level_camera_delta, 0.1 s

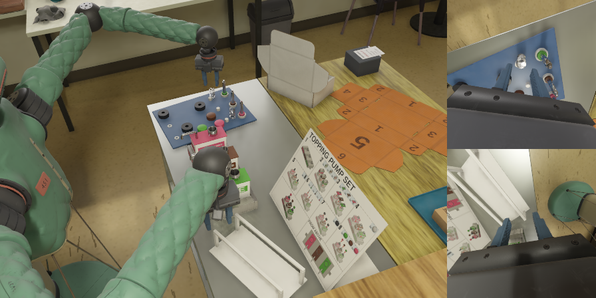R -66 880 678, 0 100 0, -95 0 -32, 46. L -112 996 1503, 0 100 -1, 98 0 -19, 39. Camera 1082, -4 68 74, 100 6 0

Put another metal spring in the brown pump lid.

R500500500 L500509504500500500500
